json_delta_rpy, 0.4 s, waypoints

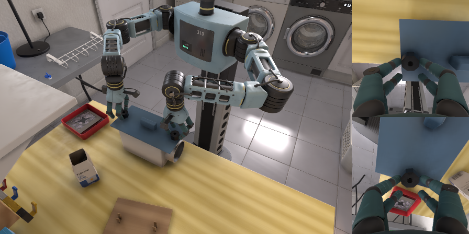R 545 -25 152, 5 -7 -100, 81 58 0, 35, tips 19 -25 131, 19 26 131, -19 25 131, -19 -25 131. L 451 217 152, -8 -2 -100, 28 -96 0, 33, tips 18 24 131, 19 -25 131, -19 -25 131, -19 25 131. Base. Camera 842 609 756, -50 -51 -69, -71 71 -1

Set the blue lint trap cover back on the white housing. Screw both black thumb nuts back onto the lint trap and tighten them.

{"right": {"position": {"x": -5.4, "y": -2.7, "z": 0.6}, "rotation": {"roll": 0.1, "pitch": 0.0, "yaw": -17.1}, "grip": 0.13, "thumb": {"thumb_x": 0.0, "thumb_y": 3.3, "thumb_z": -0.4}, "index": {"index_x": 0.0, "index_y": -4.9, "index_z": 0.0}, "middle": {"middle_x": 0.0, "middle_y": -6.0, "middle_z": -0.5}, "ring": {"ring_x": 0.0, "ring_y": 4.9, "ring_z": 0.0}}, "left": {"position": {"x": -0.9, "y": 5.6, "z": 1.1}, "rotation": {"roll": -0.1, "pitch": -0.1, "yaw": -17.1}, "grip": 0.13, "thumb": {"thumb_x": 0.0, "thumb_y": -6.5, "thumb_z": -0.7}, "index": {"index_x": 0.0, "index_y": 8.6, "index_z": -1.8}, "middle": {"middle_x": 0.0, "middle_y": 9.2, "middle_z": -2.0}, "ring": {"ring_x": 0.0, "ring_y": -9.6, "ring_z": -2.0}}, "base": {"forward": 0.2, "left": 0.4, "turn_left": 0.0}}
